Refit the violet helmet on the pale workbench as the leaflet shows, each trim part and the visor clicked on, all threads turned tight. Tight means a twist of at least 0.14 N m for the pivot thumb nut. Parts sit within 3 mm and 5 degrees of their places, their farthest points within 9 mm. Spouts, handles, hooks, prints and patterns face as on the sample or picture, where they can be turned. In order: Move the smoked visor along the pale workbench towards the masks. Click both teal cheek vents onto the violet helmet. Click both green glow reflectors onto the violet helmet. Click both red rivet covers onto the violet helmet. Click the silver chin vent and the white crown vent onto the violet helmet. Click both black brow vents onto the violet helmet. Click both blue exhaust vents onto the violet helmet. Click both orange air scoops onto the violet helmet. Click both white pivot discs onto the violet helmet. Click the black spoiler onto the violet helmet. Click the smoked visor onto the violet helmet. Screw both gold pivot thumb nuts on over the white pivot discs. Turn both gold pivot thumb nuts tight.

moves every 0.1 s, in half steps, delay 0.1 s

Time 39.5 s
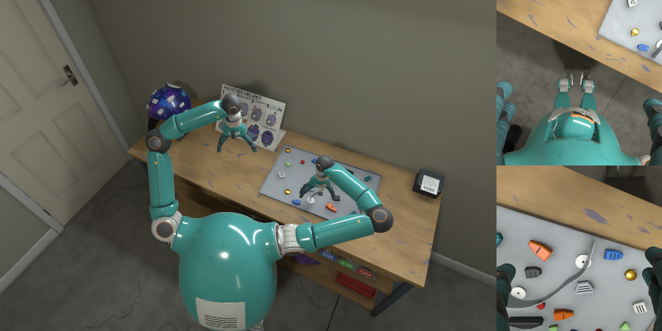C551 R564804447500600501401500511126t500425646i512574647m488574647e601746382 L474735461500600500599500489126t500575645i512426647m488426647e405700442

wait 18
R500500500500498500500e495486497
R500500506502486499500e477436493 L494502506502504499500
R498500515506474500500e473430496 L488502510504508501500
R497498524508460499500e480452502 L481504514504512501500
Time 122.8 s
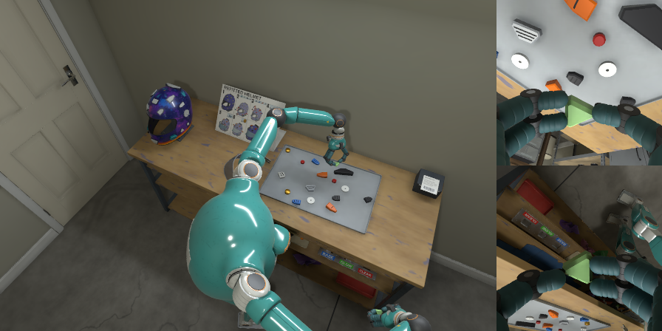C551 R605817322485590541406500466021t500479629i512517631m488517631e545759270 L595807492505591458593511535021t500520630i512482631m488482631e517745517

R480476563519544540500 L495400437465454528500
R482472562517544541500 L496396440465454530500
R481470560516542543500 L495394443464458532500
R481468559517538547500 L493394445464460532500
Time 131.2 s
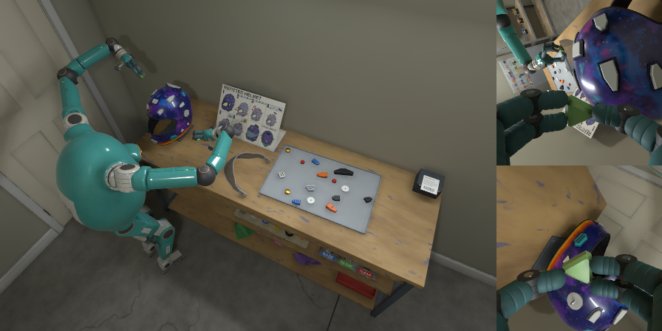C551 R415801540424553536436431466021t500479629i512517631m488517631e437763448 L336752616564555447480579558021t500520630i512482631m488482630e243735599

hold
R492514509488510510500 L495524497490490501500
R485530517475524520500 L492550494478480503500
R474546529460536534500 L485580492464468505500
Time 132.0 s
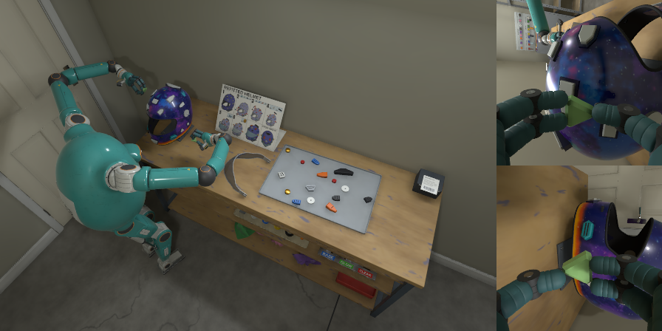C551 R406815551420540545467408523021t500479629i512517631m488517631e436771453 L331777613579537452463592510021t500520630i512482631m488482630e230739594

R460556553445540566500 L469620495432462503500
R459548555450536568500 L467620496429466501500
R459540555455532571500 L469620495427472500500
R462526554469526567500 L473610496430476497500e521570521
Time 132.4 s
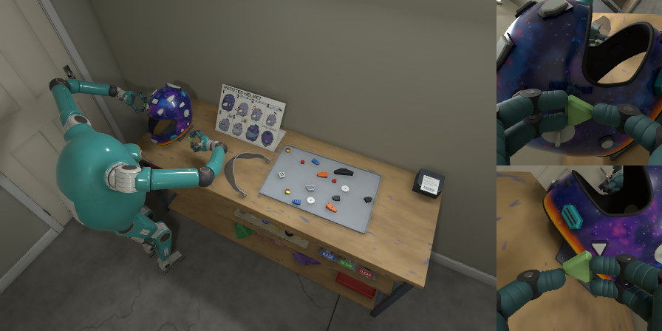C551 R397826563420519557524424560021t500479629i512517631m488517631e431784461 L324804612591516461466581453021t500520630i512482631m488482630e227747594

R469510549483522560500 L480596496438480496500
R477496539495516545500 L496572495455488497500
R486488528505512528500 L508548491470492497500
R494490514506506513500 L511522494485496498500
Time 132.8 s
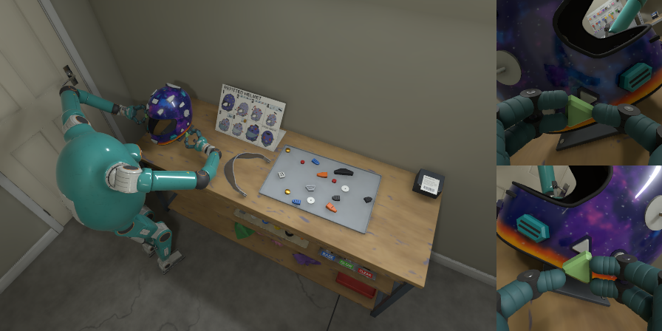C551 R391827573426495567559447561021t500479629i512517631m488517631e424797467 L322822611595500470475555420021t500520630i512482631m488482630e232762597

hold
L502500499
L499500498500500500500
hold
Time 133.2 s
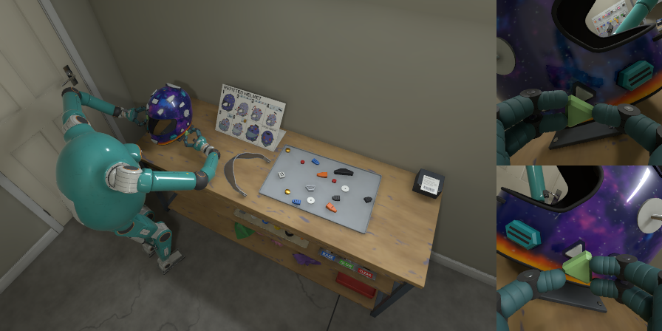C551 R391826574427491568562448559021t500479629i512517631m488517631e422799467 L323824610596498471476552418021t500520630i512482631m488482630e233765597

L503500497501500502500
R498500501i500488494 L505502494501498504500
R491500505497500499500 L506502494501498504500
R483500512497498497500 L508502493501498504500
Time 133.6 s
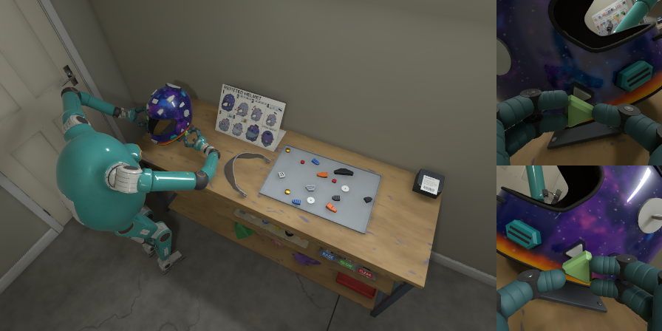C551 R390826574427491568562448559021t500479629i512517631m488517631e422800467 L323825609596500472476551418021t500520630i512482631m488482630e232765597

R480500515497498497500 L515502493501498504500
R478500515497498497500 L520500491501498504500
R481498514 L520500491
R485498511 L517500495
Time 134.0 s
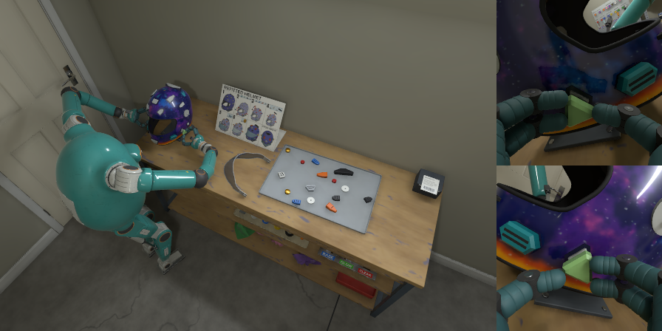C551 R386826577426494567560448561021t500479629i512517631m488517631e421799470 L327825608596502473476551418021t500520630i512482631m488482630e232764597

R490500507 L514500498
R494500506 L510498499
R495500506 L508500498
R495500506 L510500497
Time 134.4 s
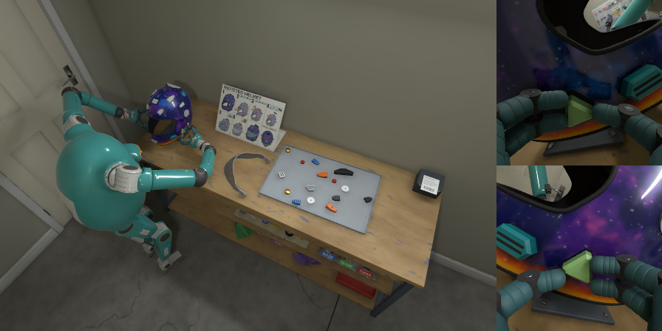C551 R384826579426494567560448561021t500479629i512517631m488517631e421799471 L329825607596502473476551418021t500520630i512482631m488482630e233764598

R495500506 L511500496
R495500504
L510502499
hold
hold
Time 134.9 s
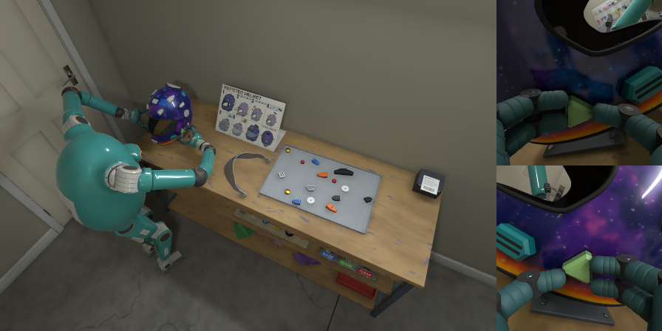C551 R383826579427494568560448561021t500479629i512517631m488517631e420799472 L330824607596503473476552418021t500520630i512482630m488482630e233764598

R492500507t500520487i500483490m500484492 L512502498t500480488i500516491m500517490
R488500510t500522486i500481489m500483491 L516500497t500478486i500518490m500519489
R485498513t500523484i500480488m500481490 L520500496
R482498516 L525500494t500477485i500519490m500519490
R479498519t500523485i500480489m500480489 L529500493
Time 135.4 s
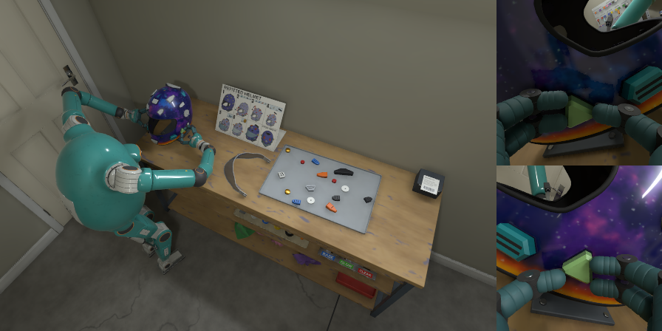C551 R383826579427495568560448561021t500479629i512517630m488517630e420799472 L330824607596503474476552418021t500520629i512482630m488482630e233764598

R477498520500498500500 L529502493
R475498520 L531502492
L533500492
R473498521
R475500520
